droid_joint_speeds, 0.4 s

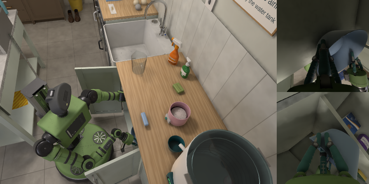R joints 46 -10 -80 80 -4 -76 -27, 511 191 572, 76 23 -61, -55 -28 -78, 12. L joints 30 46 -9 75 -112 91 -128, 526 390 566, 23 -36 -90, 76 -51 40, 7. Torso joints 440. Camera 684 -251 1969, -25 52 -82, 87 49 4

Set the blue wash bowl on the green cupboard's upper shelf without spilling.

[0.18, -0.20, 0.09, -0.70, 0.24, 0.61, -0.26, 1.00, 0.37, -0.11, -0.15, -0.57, -0.14, -0.13, -0.13, 1.00, 0.000]
